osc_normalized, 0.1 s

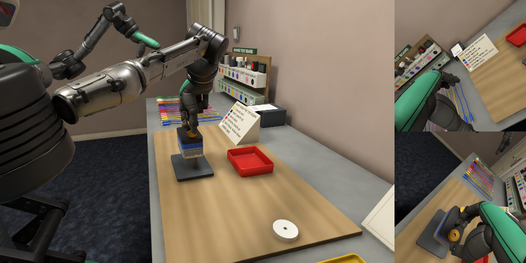R 564 -17 963, 1 -1 -100, -5 100 -1, 37, tips 15 21 124, 24 73 125, 7 73 125, -10 40 66, -22 39 60. L 489 324 1068, 0 0 -100, -100 0 0, 96, tips 15 12 123, 21 -106 124, 4 -106 125, -12 -107 122, -28 -104 102. Camera 472 -537 1165, 19 90 -39, 98 -22 -3

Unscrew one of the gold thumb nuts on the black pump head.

[-0.001, 0.008, -0.001, 0.004, 0.003, -0.292, 0.15, 0.000, 0.000, 0.000, 0.000, 0.000, 0.000, 0.000, 0.000, 0.000, 0.000, 0.000, 0.000, 0.000, 0.000, 0.000, 0.000, 0.000, 0.000, 0.000, 0.000, 0.000, -1.00, 0.000, 0.000, 0.000, 0.000, 0.000, 0.000, 0.000, 0.000, 0.000, 0.000, 0.000, 0.000, 0.000, 0.000, 0.000]
